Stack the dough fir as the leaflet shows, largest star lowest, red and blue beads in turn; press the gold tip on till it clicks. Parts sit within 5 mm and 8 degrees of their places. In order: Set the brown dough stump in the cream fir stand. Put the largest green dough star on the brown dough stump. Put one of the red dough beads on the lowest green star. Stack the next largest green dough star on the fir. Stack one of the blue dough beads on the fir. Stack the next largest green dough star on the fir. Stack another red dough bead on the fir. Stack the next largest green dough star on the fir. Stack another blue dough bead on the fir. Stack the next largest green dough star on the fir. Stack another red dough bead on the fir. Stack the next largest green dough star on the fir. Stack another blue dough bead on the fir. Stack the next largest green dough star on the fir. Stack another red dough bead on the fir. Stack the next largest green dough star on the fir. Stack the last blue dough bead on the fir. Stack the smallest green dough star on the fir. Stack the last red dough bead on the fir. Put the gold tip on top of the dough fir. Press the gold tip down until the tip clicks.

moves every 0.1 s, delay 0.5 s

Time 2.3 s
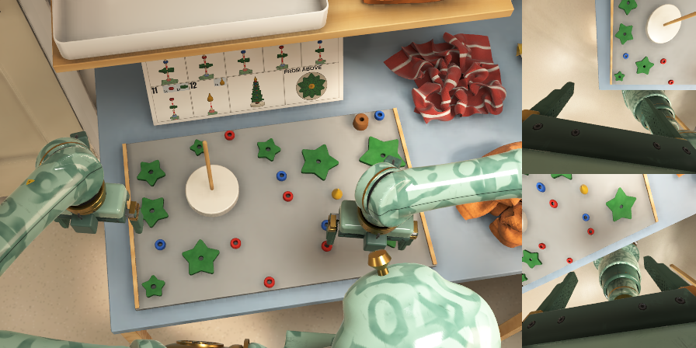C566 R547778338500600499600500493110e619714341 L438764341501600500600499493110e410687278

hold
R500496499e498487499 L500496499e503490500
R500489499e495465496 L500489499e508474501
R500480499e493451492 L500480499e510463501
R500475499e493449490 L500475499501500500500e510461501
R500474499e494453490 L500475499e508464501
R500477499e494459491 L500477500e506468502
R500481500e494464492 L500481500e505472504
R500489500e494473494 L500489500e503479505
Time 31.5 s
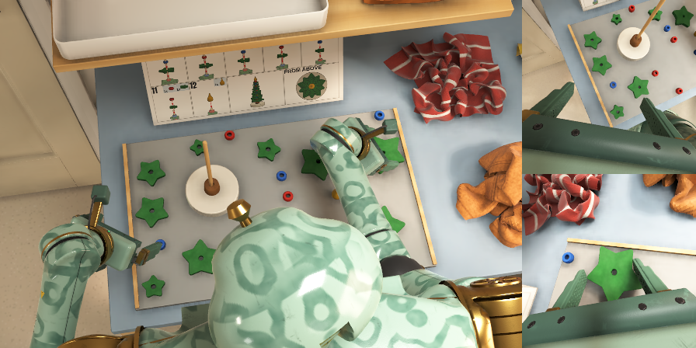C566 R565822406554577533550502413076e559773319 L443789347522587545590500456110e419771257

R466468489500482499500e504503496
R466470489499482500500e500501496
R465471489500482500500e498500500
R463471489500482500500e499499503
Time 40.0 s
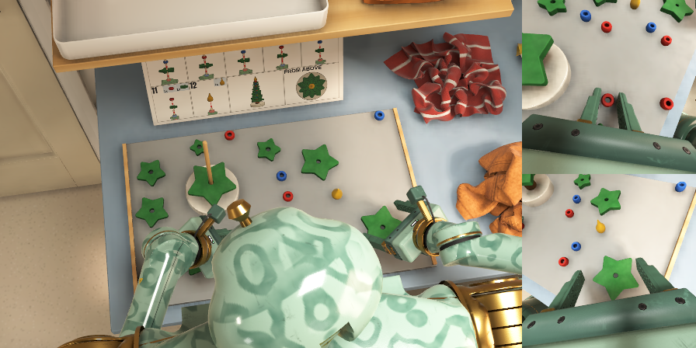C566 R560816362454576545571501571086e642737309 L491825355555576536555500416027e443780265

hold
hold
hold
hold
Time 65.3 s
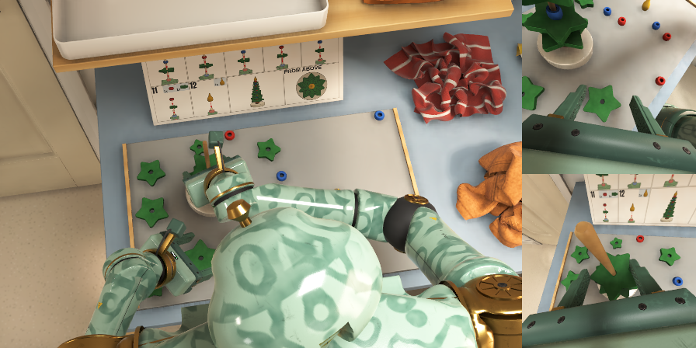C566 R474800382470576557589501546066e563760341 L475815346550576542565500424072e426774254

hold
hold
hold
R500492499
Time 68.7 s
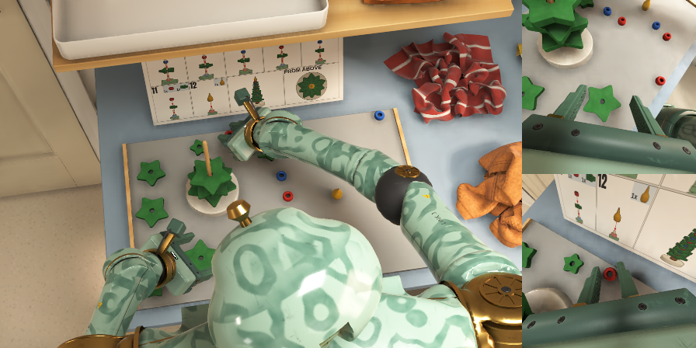C566 R483825415449576541563501578027e559750349 L475815346550576542565500424072e426774254

hold
hold
hold
hold
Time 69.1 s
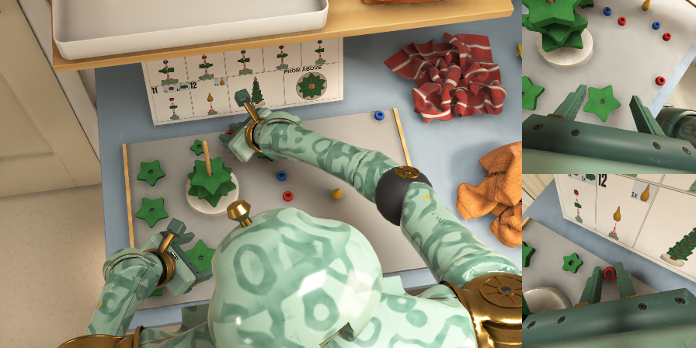C566 R483825415449576541563500578023e559750349 L475815346550576542565500424072e426774254

hold
hold
hold
hold
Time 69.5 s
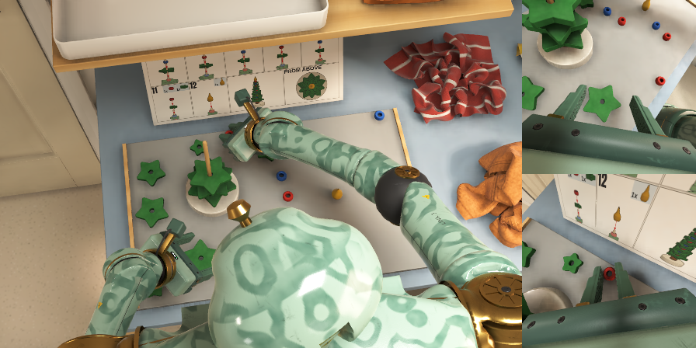C566 R483825415449576541563501578020e559750349 L475815346550576542565500424072e426774254

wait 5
R500492500
R500483499e514493508
R499470498
R498460496500501500500
R495452492
R493449488
R492448484
R492450482e512483510
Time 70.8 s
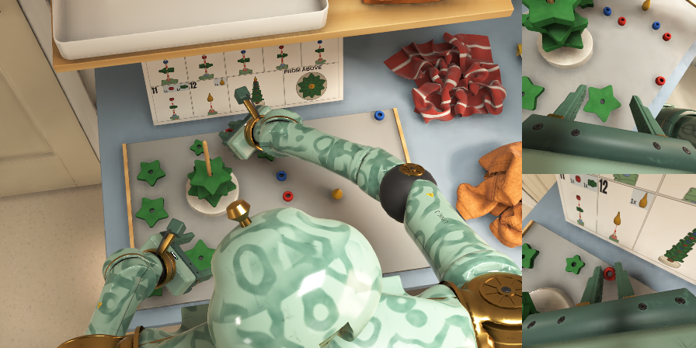C566 R483822415449576541563500578020e562749351 L475815346550576542565500424072e426774254

R492450480e509481511
R492451477499500500500e506482510
R493452475e504483508
R494454472e502482507
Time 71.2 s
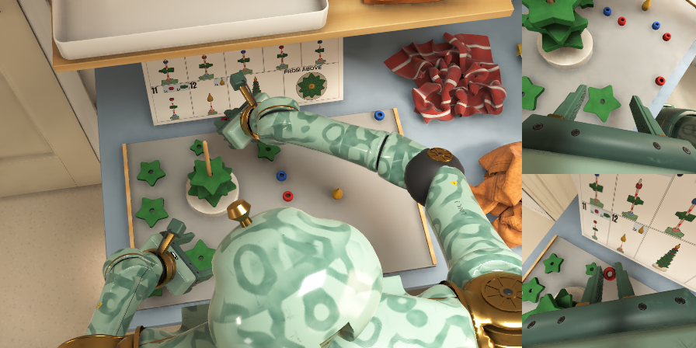C566 R481803411450576541564500577020e571744355 L475815346550576542565500424072e426773254

R494460467e500484506
R495467463500499500500e498488505
R495485466e497496502
R496500473
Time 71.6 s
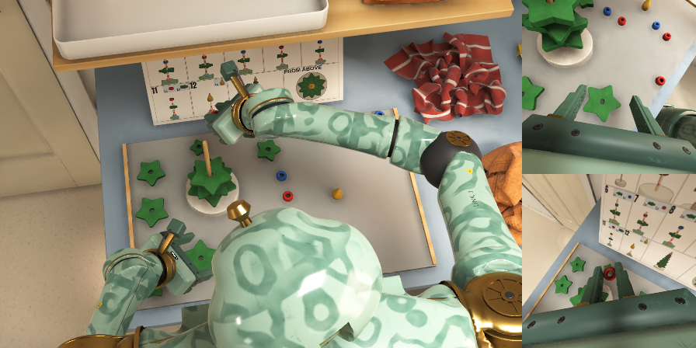C566 R478782403450576541564501577020e576737359 L475815346550576542565500424072e426774254

R497505484
hold
hold
hold
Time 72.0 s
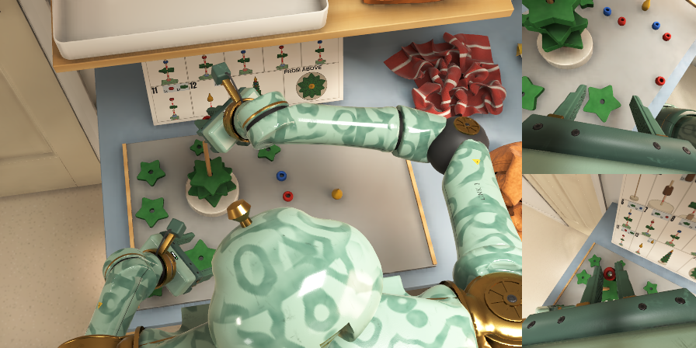C566 R476765389450576541563501577020e576731362 L475815346550576542565500424072e426773254

R500501500 L500513499
R500503500 L500524499
R500505500 L500523500
R500507499 L499515500500500500497e507503499
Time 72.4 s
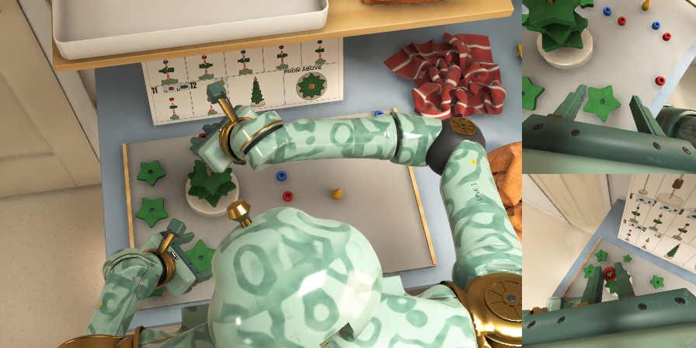C566 R475765382450577540563501578020e575732362 L475815346550576542565500424072e426773254

R500512499 L500508499500500500496e506502498
R501519499 Le502501499
R500528500 L500500499500499501497
R500535500
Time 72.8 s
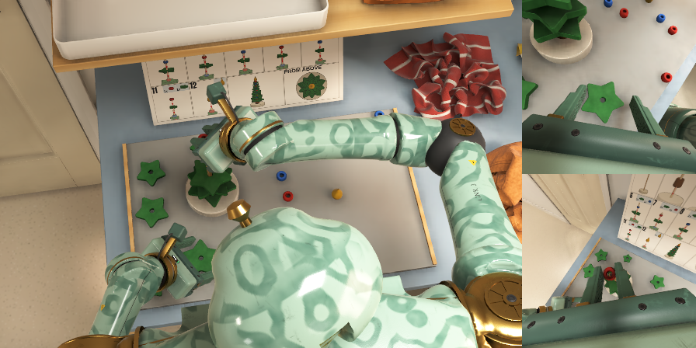C566 R475766382450577540563501578020e575732361 L475822346550576542565499424072e427774254

R500537499 L500500500500500500500
R500539499
R500539500
R501537500
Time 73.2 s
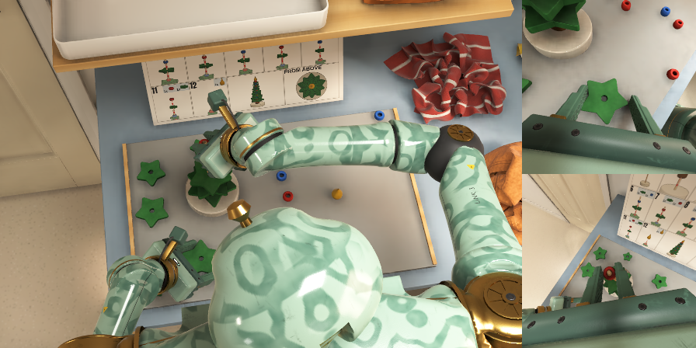C566 R475773382450577540563501578020e575735360 L475825346550576542565500424067e429774253

R501531499
R500523499
R500513500
R500505500500500500507
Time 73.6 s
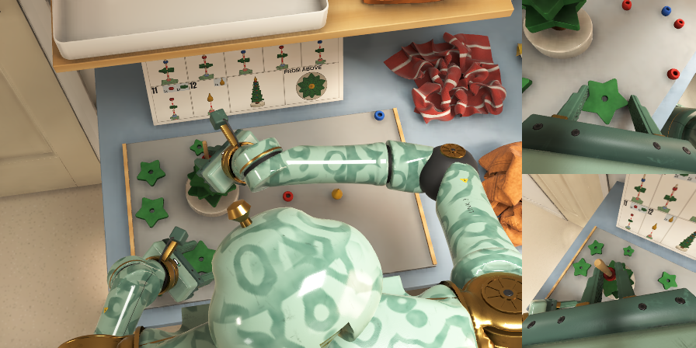C566 R475789382450577540563501578020e575743356 L475825346549576542565500424066e429775253

R500501500 L500499500500500500497
L500499500500500500496
L500500500500500500509
L500500500500500500497
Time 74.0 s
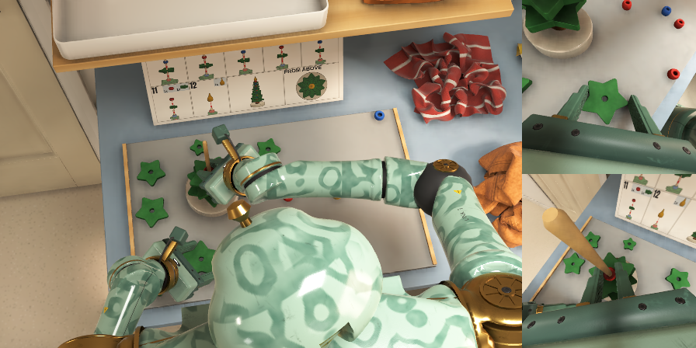C566 R475802382450577540563501578020e574749352 L475825346549576542565500424066e429775253

hold
hold
L500499500500500500496
L500499500500500500509
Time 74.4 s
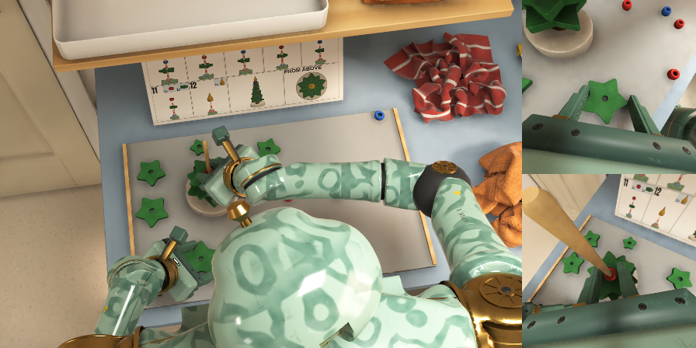C566 R475802382450576540563501578027e574750351 L475825346549576542565500424064e429775253

hold
L500500499500500500497
hold
hold
